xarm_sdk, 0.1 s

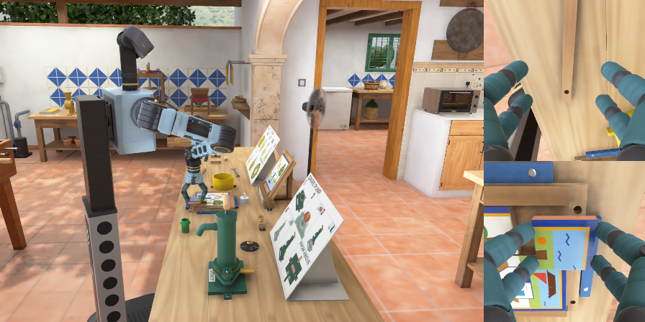R 310 -7 49, 0 0 -100, -91 41 0, 52, tips 19 -34 131, 19 35 131, -19 34 131, -19 -34 131. L 511 422 108, 0 -2 -100, 81 -58 1, 66, tips 18 41 131, 19 -41 131, -19 -41 131, -19 41 131. Base. Camera -265 -1492 706, 47 84 -29, 88 -48 1
right.set_servo_cartesian([310.3, -7.0, 49.1, 179.9, 0.0, -114.2])
right.set_gripper_position(397)
right.move_thumb(18.6, -33.6, 130.8)
right.move_index(18.6, 34.8, 130.9)
right.move_middle(-18.6, 34.4, 130.9)
right.move_ring(-18.6, -34.0, 130.9)
left.set_servo_cartesian([511.0, 422.2, 108.4, 179.4, 0.7, 54.5])
left.set_gripper_position(499)
left.move_thumb(18.4, 41.0, 131.2)
left.move_index(18.6, -40.8, 131.0)
left.move_middle(-18.6, -40.8, 131.0)
left.move_ring(-18.6, 41.0, 131.1)
base.move(0.0, 0.0, 0.0)

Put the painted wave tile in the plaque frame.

right.set_servo_cartesian([310.5, -7.2, 49.3, 180.0, 0.1, -114.3])
right.set_gripper_position(286)
right.move_thumb(18.6, -22.9, 129.2)
right.move_index(18.6, 17.3, 127.9)
right.move_middle(-18.6, 16.9, 127.4)
right.move_ring(-18.6, -17.2, 128.0)
left.set_servo_cartesian([513.2, 427.2, 108.5, 179.7, 0.2, 54.3])
left.move_thumb(18.4, 41.2, 131.2)
left.move_middle(-18.6, -41.1, 131.1)
left.move_ring(-18.6, 41.3, 131.1)
